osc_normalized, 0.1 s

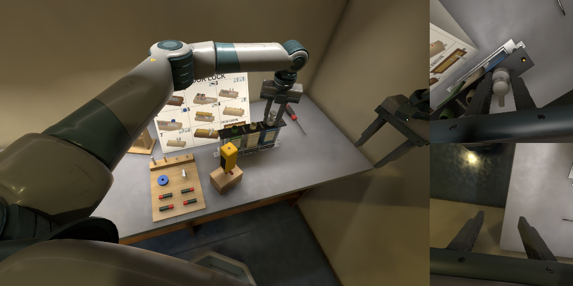R 569 -320 219, 0 0 -100, 84 55 0, 68. L 689 -27 152, 0 0 -100, 8 -100 0, 33. Base. Camera 129 21 661, 59 20 -78, 31 -95 0

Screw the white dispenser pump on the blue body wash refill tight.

[0.000, 0.000, 0.000, 0.000, 0.000, 0.000, -0.06, 0.000, 0.000, 0.000, 0.000, 0.001, -0.325, 0.63, 0.000, 0.000, 0.000]
